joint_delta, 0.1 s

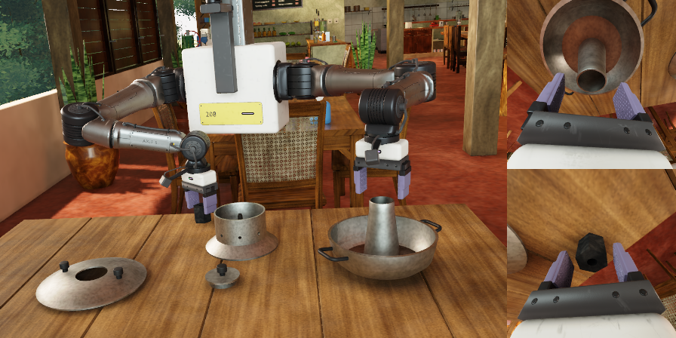R joints 82 19 -105 120 75 -79 133, 356 -14 45, 0 0 -100, -49 -87 0, 66. L joints 94 63 -95 80 92 -89 -1, 560 484 176, 0 0 -100, -31 -95 0, 80. Torso joints 287. Base. Camera 1611 530 526, -92 -28 -27, -27 96 -7

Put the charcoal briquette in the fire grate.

R485498489490479507501460 L500500500499500500500500
